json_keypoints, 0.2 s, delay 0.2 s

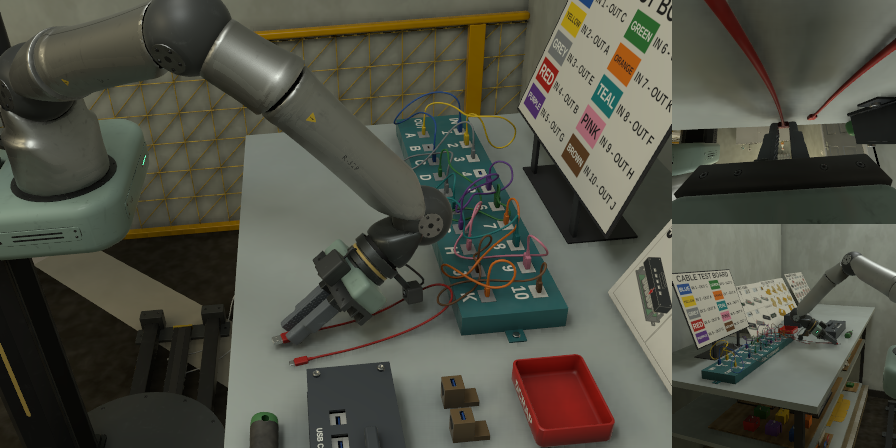R 397 -326 22, -79 -22 -57, 27 -96 0, 14. Camera 432 -1041 656, 3 83 -55, 100 -7 -5
{"arm": {"points": [491.5, -299.6, 90.7, 392.2, -309.8, 21.9, 401.5, -342.8, 22.0]}}

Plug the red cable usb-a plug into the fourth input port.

{"arm": {"points": [485.1, -249.2, 131.5, 391.3, -272.4, 58.8, 402.8, -299.6, 58.6]}}
